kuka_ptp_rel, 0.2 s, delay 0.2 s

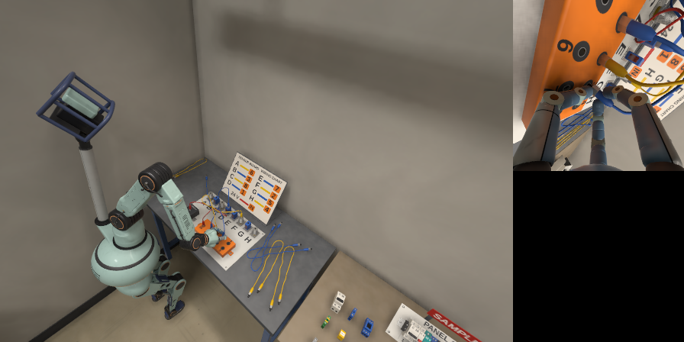R joints 70 26 130 94 55 -150, 298 -343 61, 78 3 -62, 62 -3 78, 15, tips 0 -18 146, 13 9 147, -11 6 145. Torso joints 262. Base. Camera -207 -948 1191, 60 48 -64, 67 -74 7

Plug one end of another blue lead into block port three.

PTP_REL {A1 -0.31, A2 -0.62, A3 -0.19, A4 -1.68, A5 -2.01, A6 1.84}
GRIP(0.0)
